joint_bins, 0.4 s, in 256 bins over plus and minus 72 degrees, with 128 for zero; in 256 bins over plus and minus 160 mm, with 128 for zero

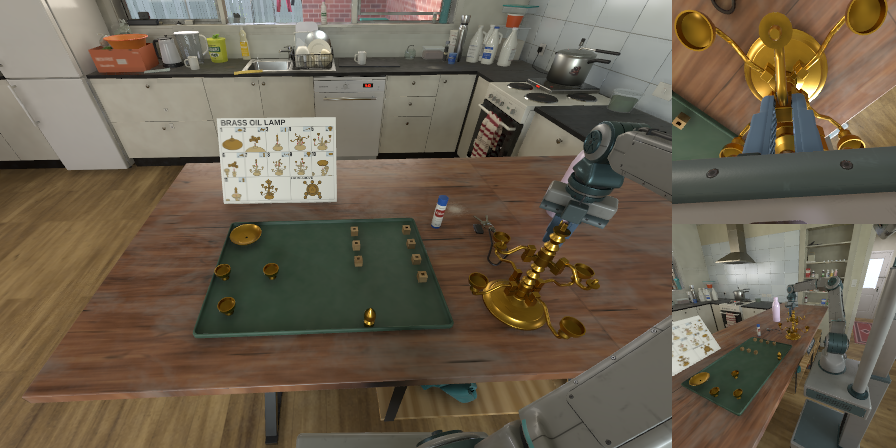R joints -101 -40 -114 84 -36 80 27, 479 -336 1097, 0 0 -100, -63 -78 0, 13. Torso joints 521. Base. Camera 8 149 1542, 76 0 -65, -1 -100 0

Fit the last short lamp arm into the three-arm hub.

128 127 127 130 127 126 129 0 128 128 128 128
